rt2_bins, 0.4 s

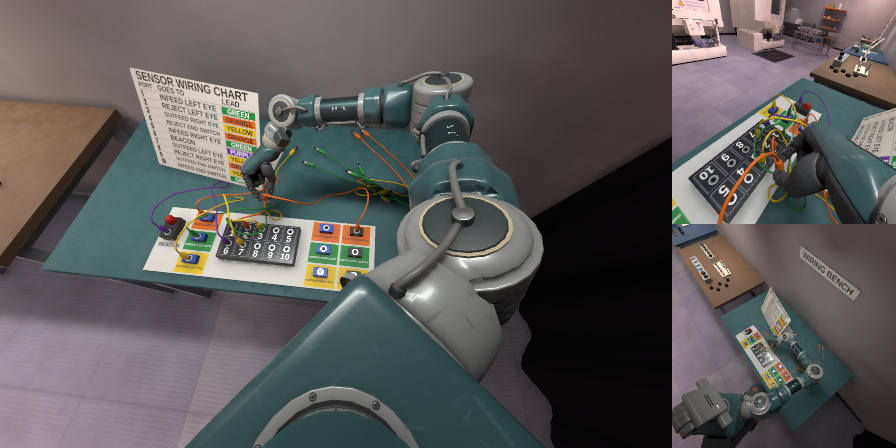R 483 -145 142, -36 26 -90, 57 82 1, 2, tips 14 35 124, 16 59 126, 7 45 63, -10 43 56, -22 42 51. Base. Head -44 64. Camera 98 -48 668, 31 -30 -90, -70 -72 0

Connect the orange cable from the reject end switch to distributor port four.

0 114 149 106 150 160 128 255 128 128 128 128 128 128 128 128 128 128 128 128 128 128 128 128 128 128 128 128
